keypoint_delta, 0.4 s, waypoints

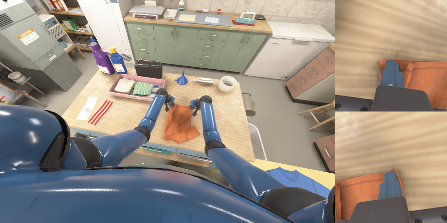R 203 783 529, -21 90 38, 93 30 -20, 0. L 36 783 557, 34 91 23, 93 -30 -20, 0. Base. Camera 803, 0 85 53, 100 0 0

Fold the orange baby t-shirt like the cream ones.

R502484498501500500501500500 L496483501499500499499500499 B500500500
